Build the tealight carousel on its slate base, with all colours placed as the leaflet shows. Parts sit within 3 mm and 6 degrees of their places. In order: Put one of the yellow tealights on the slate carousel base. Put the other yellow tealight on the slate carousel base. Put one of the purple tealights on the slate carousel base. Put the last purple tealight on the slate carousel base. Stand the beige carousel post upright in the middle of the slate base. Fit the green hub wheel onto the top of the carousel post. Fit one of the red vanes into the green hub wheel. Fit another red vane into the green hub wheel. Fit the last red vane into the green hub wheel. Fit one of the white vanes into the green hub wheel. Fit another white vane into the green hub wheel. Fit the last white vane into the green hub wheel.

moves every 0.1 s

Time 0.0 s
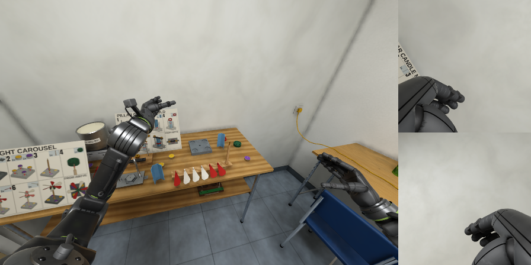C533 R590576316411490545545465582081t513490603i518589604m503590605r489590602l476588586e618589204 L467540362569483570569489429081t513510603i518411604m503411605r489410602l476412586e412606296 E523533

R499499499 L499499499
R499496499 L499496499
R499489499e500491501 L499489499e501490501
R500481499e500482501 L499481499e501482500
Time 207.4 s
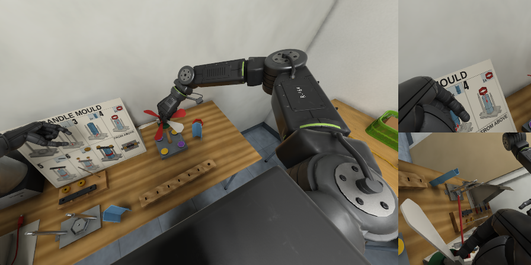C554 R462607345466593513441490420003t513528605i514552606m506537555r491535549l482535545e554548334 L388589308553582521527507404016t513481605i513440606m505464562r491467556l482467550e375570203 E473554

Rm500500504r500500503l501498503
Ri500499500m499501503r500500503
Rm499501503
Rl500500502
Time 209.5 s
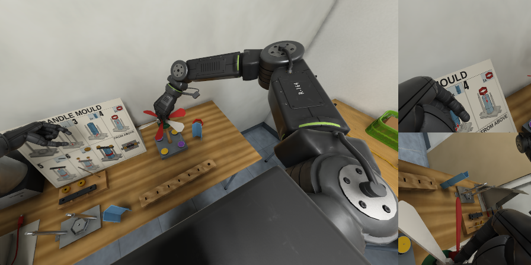C554 R461605345473595516447499415000t512533605i514544606m505537562r492534555l482533550e550543334 L388589308553582521527507404016t513481605i513440606m505464562r491467556l482467550e375570203 E473554

Rt500506498i501493498m500500499r500500499l500500499
Rt501507497i501492497m500500497r500500497l501500498
Rt501507498
Rm500500497l501500498
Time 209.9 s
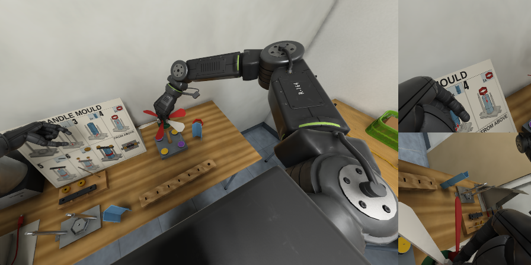C554 R461605345473595516447499415000t512534604i514542605m505537560r492534553l482533548e550543334 L388589308553582521527507404016t513481605i513440606m505464562r491467556l482467550e375570203 E473554

Rm500500497r500500498l500500498
Rr500500498
Rm500500497r500500498l500501498
Rr500501498
R501501499
R501504499501500501500l500501499
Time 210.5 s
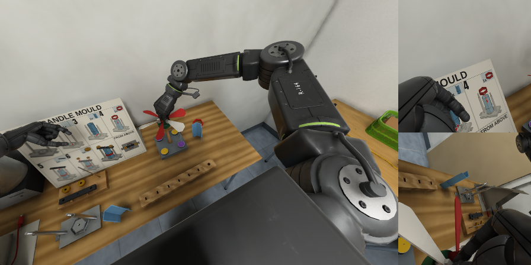C554 R461605345473595516447499415000t512534604i514543605m505537555r492534550l482534545e550543334 L388589308553582521527507404016t513481605i513440606m505464562r491467556l482467550e375570203 E473554

R501507499502500502500r500501499
R501508499t501506498i501494498e500502500
R502508500502501502500t501504498i501495498
R501508500t502499500i500500499m500500503r500500502l501499502
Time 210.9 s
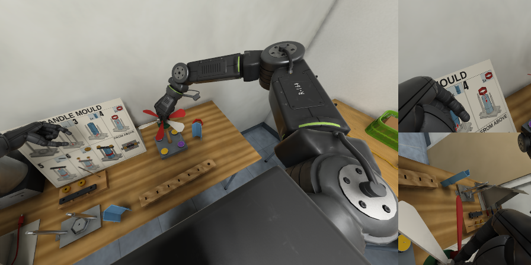C554 R461606346471594519446500416000t510535604i514544606m505537555r492535549l482534545e550544335 L388589308553582521527508404016t513481605i513440606m505464562r491467556l482467550e375570204 E473554

R501507500500500500500t502493501i499506500m500499506r500498503l501498503
Rt502491501i499507500m500498505r500499505
R500506500t503490502i499506500m500499503l500499502
Rt505489502m500500502
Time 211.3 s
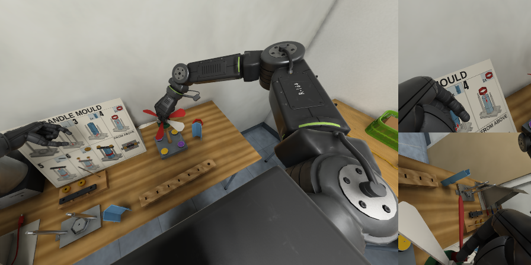C554 R461606346471594519446500416000t509533603i513550605m505536561r492534554l482532548e550544334 L388589309553582521527507404016t513481605i513440606m505464562r491467556l482467550e375571204 E473554

Rt506489502r500500502l500500501
Rt507489502i500503500m500501501l500500501
R501501500t502497501i500501500l500500501
Rt499502500
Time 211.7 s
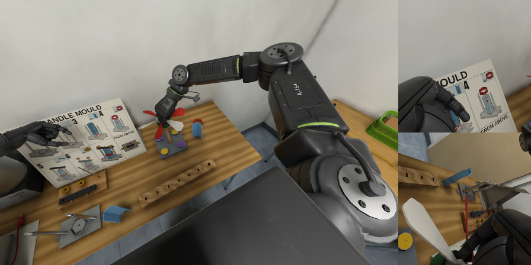C554 R461608345471594518447500415009t515523605i513552605m505537562r492534556l482532549e550544334 L388589308554582521527507404016t513481605i513440606m505464562r491467556l482467550e376570203 E473554

Rt498504500l500500501
hold
Rl500501501
hold
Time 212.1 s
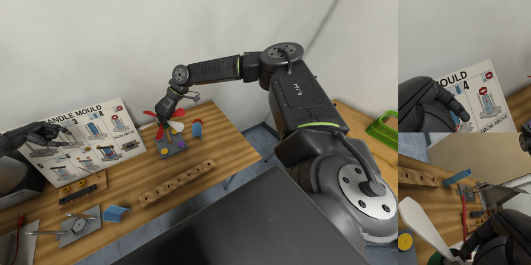C554 R461608345471594518447500415005t513526605i513552605m505537562r492534556l482532550e550544334 L388589308553582521527507404016t513481605i513440606m505464562r491467556l482467550e375570203 E473554

hold
hold
R502499498502499501500
R502499498503498502500
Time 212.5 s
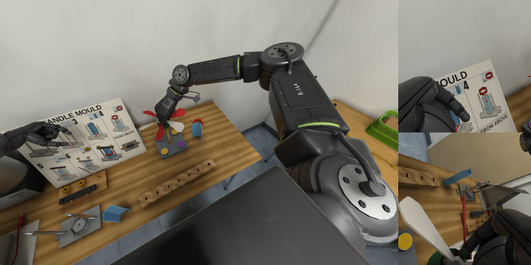C554 R461608345471594519447501415005t513526605i513552605m505537562r492534556l482533550e551544334 L388589308553582521527507404016t513481605i513440606m505464562r491467556l482467550e375570203 E473554

R503499498504497503500
R502499498504497503500
R502499499503497502500
hold
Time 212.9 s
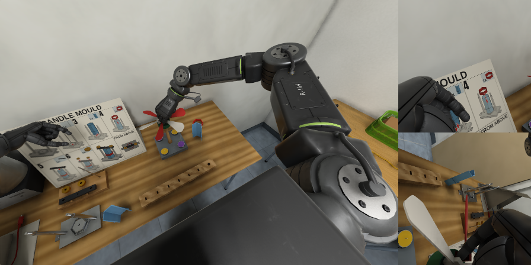C554 R462607345467592522450503414005t513526605i513552605m505537562r492534556l482533550e552544334 L388589308553582521527507404016t513481605i513440606m505464562r491467556l482467550e375570203 E473554

hold
R501499499t500503500i500498500
Rt499505500i500496500
Rt499505500i500496500
Rt500505500i501496500
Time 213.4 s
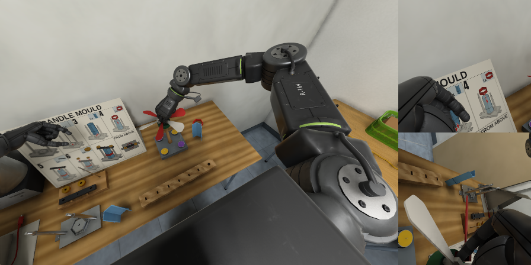C554 R462607345467592522450503413000t512530605i513549605m505537562r492534556l482533550e552544334 L388589308553582521527507404016t513481605i513440606m505464562r491467556l482467550e375570203 E473554

Rt500505500i500496500
Rt500506500i500495500
Rt500504498i500496498r500500499l500500499
Rt501507497i501493497m500500497r500500497l500500498
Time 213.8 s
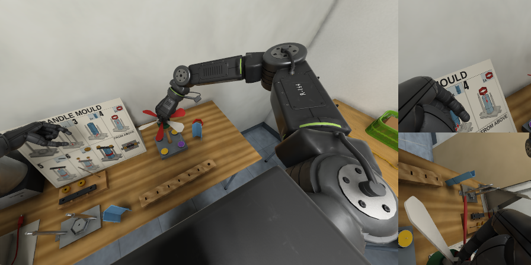C554 R462607345467592522450503413000t512533605i513547606m505537562r492534556l482533550e552544334 L388589308553582521527507404016t513481605i513440606m505464562r491467556l482467550e375570203 E473554

hold
Rt501510497i501491497l501500498
Rm500500497r500500498l501500498
Rr500500498
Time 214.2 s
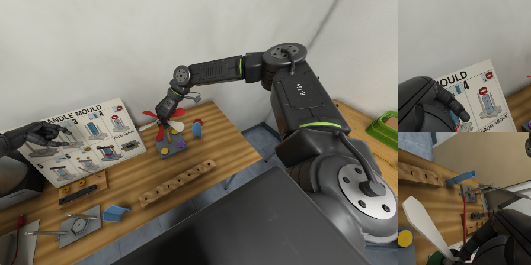C554 R462607345467592522450503413000t512533605i513547606m505537559r492534553l482533548e552544334 L388589308553582521527507404016t513481605i513440606m505464562r491467556l482467550e375570203 E473554

hold
Rm500500497r500500498l500500498
hold
hold
R500499500499500499500
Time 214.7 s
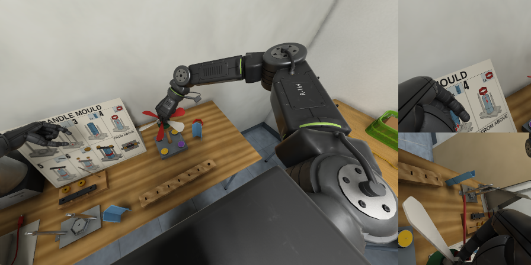C554 R462607345467592522450503413000t512533605i513547606m505537555r492533550l482533545e552544334 L388589308553582521527507404016t513481605i513440606m505464562r491467556l482467550e375570203 E473554

R500498501497501498500
R499497501496501498500
R500497501496501498500
R500497500497504499500
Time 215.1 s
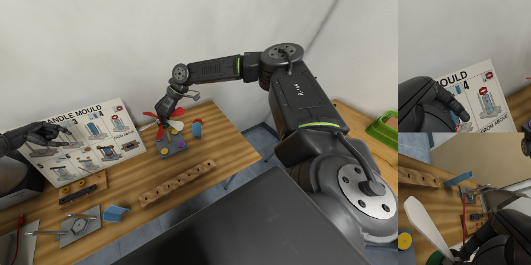C554 R461607345470594518449500414000t512533605i513547606m505537555r492533550l482533545e551544334 L388589308553582521527507404016t513481605i513440606m505464562r491467556l482467550e375570203 E473554

R501499499498507499500
R501501499500507500500
R501503499500505500500r500501499l500501499
R501503499
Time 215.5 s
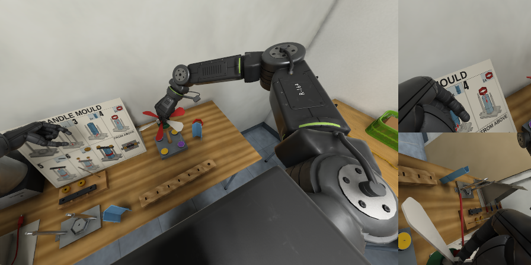C554 R461607345471594519444500417000t512533605i513547606m505537555r492534549l482534545e551544334 L388589308553582521527507404016t513481605i513440606m505464562r491467556l482467550e375570203 E473554

hold
hold
hold
R501498499
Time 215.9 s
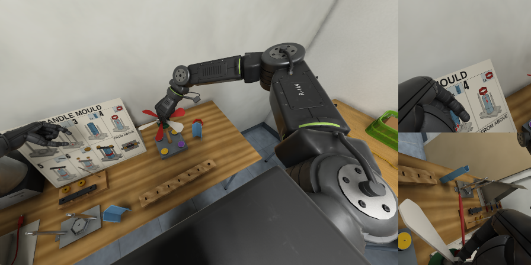C554 R461608345472594519443500418000t512533605i513547606m505537555r492534549l482534544e551544334 L388589308553582521527507404016t513481605i513440606m505464562r491467556l482467550e375570203 E473554

R501496500500499500500
R502495501500493500500
R502497501500488500500e490501501
R502500501500489500500
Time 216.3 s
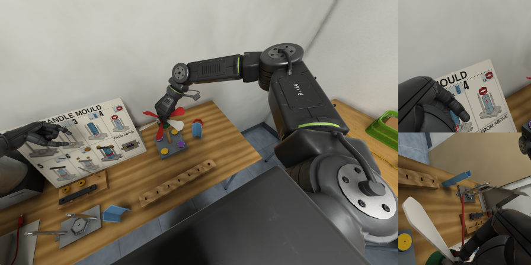C554 R461607346470594517450500413000t512533605i513547606m505537555r492534549l482534544e550545334 L388589308553582521527507404016t513481605i513440606m505464562r491467556l482467550e375570203 E473554

R502503500
R501503500
hold
hold
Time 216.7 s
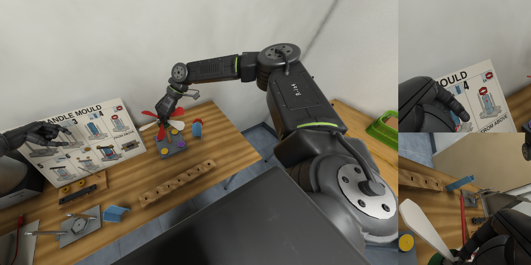C554 R461607346470594516453500412000t512533605i513547606m505537555r492534549l482534544e549545334 L388589308553582521527507404016t513481605i513440606m505464562r491467556l482467550e375570203 E473554

R501500499
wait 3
R501498499
R501496499
R501496499500504500500
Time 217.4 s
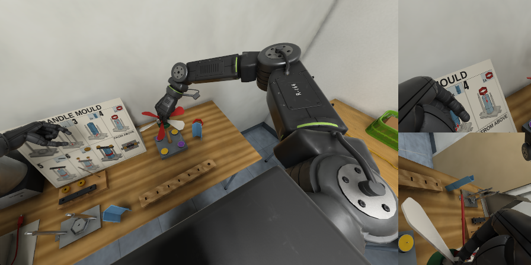C554 R461607346470594516453500412000t512533605i513547606m505537555r492534549l482534544e549545334 L388589308553582521527507404016t513481605i513440606m505464562r491467556l482467550e375570203 E473554

R500497498500507500500
R501500498500507500500
R501502498
R501503499
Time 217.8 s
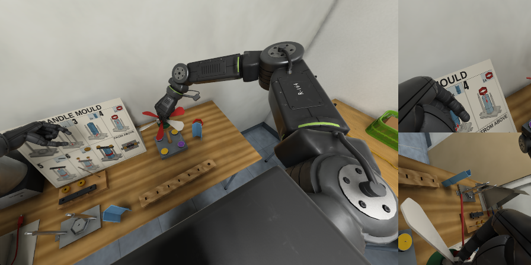C554 R461607345471594518447500415000t512533605i513547606m505537555r492534549l482534544e550544334 L388589308553582521527507404016t513481605i513440606m505464562r491467556l482467550e375570203 E473554

hold
hold
Rt502509497r499501500
hold
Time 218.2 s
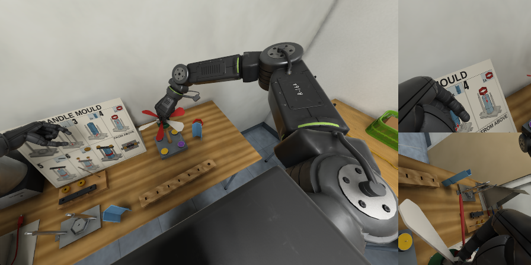C554 R461607345471594518447500415000t512533605i513547606m505537555r492535549l482534544e550544334 L388589308553582521527507404016t513481605i513440606m505464562r491467556l482467550e375570203 E473554

hold
R501498499
R501496499501501500500
R500495498500508500500
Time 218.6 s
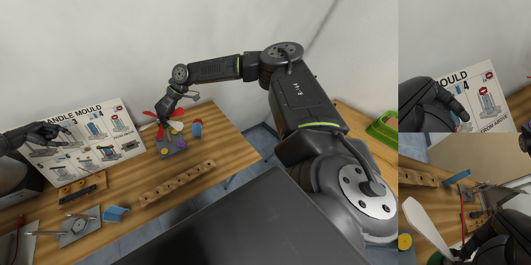C554 R461607345471594518447500415000t512533605i513547606m505537555r491535549l482534544e550544334 L388589308553582521527507404016t513481605i513440606m505464562r491467556l482467550e375570203 E473554

R500497497500514501500
R500500497500513500500
R500503498t501507498i501493498
Rt500502499i500498499
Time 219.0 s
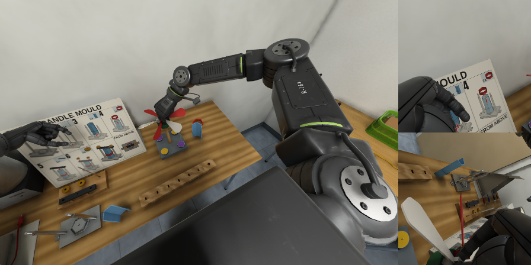C554 R461607345474594522436500423000t512533605i513547606m505537555r491535549l482534544e552542334 L388589308553582521527507404016t513481605i513440606m505464562r491467556l482467550e375570203 E473554

Rt500499500i500501500
Rt500499500
Rt500498500i500502500
Rt500498500i499503500
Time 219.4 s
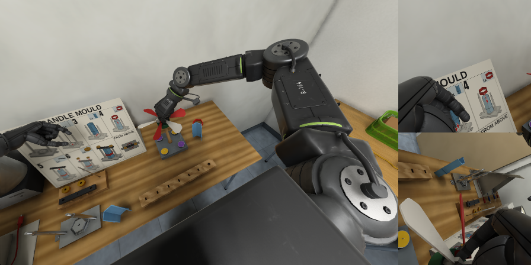C554 R461607345474594522436500423000t512531605i513548606m505537555r491535549l482534544e552542334 L388589308553582521527507404016t513481605i513440606m505464562r491467556l482467550e375570203 E473554

Rt500494500i499505500m500500501r500500501l500500501
Rt500496500i499504500m500499503r500499503l500499503
Ri500502500m500498504r500499504
Rr500499504l500499503
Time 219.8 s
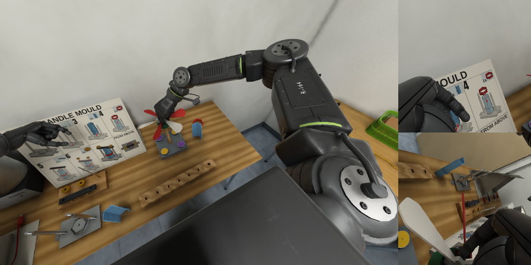C554 R461607345474594522436500423004t512527605i513552606m505536558r491534552l482533547e552542334 L388589308553582521527507404016t513481605i513440606m505464562r491467556l482467550e375570203 E473554

Rt501500500m500499503r500500503l501500503
Rm500500502l501499502
Rr500500502l500500501
Rm500501501l500500501
Rm500501501
Rm500501501
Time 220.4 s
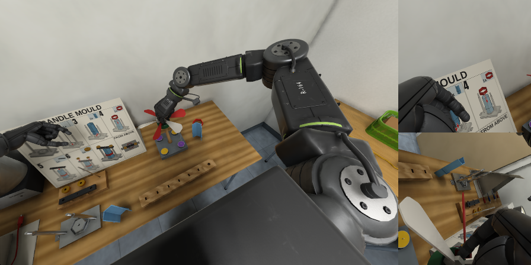C554 R461607345474594522436500423005t513527605i513552606m505536561r491534556l482533550e552542334 L388589308553582521527507404016t513481605i513440606m505464562r491467556l482467550e375570203 E473554

Rm500501501
R502499499501497500500
R503497498501492501500
R504497498502490501500t500506500i501494500
hold
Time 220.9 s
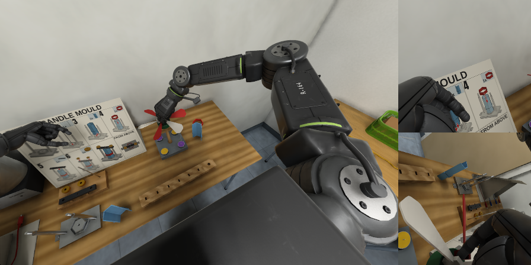C554 R461607345472594521441501419004t513528605i513551606m505537562r491534556l482533550e552543334 L388589308553582521527507404016t513481605i513440606m505464562r491467556l482467550e375570203 E473554

Rt500506500i501493500
Rt500506499i501494499
R501499499500499500500t500504498i500495498
R501499500500497500500t501508497i501492497m500500498r500500497l500500498
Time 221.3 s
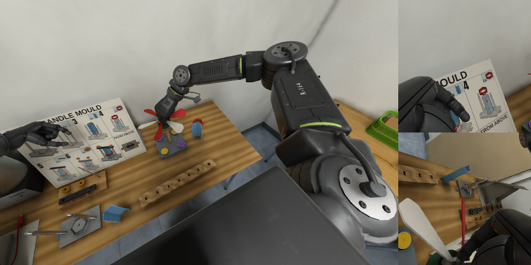C554 R461607345471593521444501417000t513532605i514547606m505537562r491534556l482533550e552543334 L388589308553582521527507404016t513481605i513440606m505464562r491467556l482467550e375570203 E473554

R502499500500495500500m500500497l501500498e493499501
R502499500500494500500t501509497e493500501
R502499500500495500500i501492497m500500497r500500498l501500498
Rr500500498
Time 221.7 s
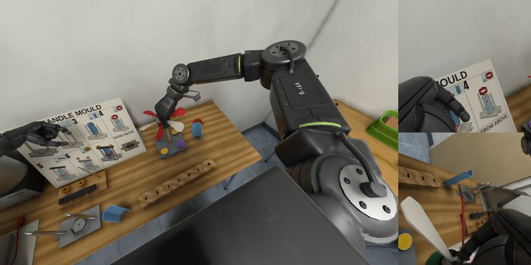C554 R461606345470593519449501414000t513533604i514546606m505537559r491534553l483533548e551543334 L388589308553582521527507404016t513481605i513440606m505464562r491467556l482467550e375570203 E473554

hold
Rm500500497r500500498l500500498
hold
hold
R501499499500502500500
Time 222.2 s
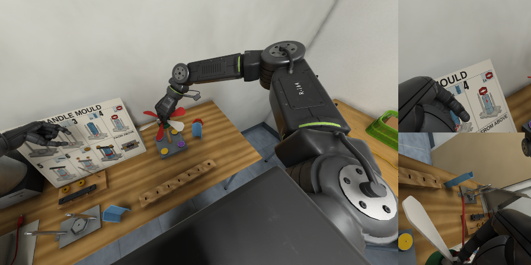C554 R462606345470594519450501414000t513533604i514546606m505537555r492534550l482533545e551543334 L388589308553582521527507404016t513481605i513440606m505464562r491467556l482467550e375570203 E473554

R500499499500503500500
R500500499500504500500r500501499l500501499
R500500498500504500500
hold
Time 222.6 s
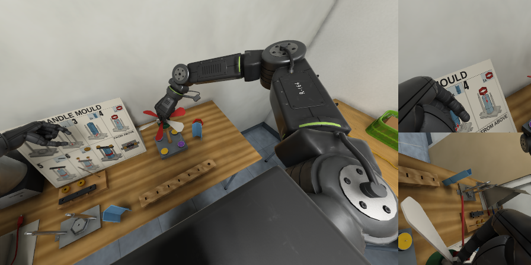C554 R461607345471594520446501416000t513533604i514546606m505537555r492534549l482534544e551543334 L388589308553582521527507404016t513481605i513440606m505464562r491467556l482467550e375570203 E473554

R501499499
R501499499500501500500
hold
R501499499
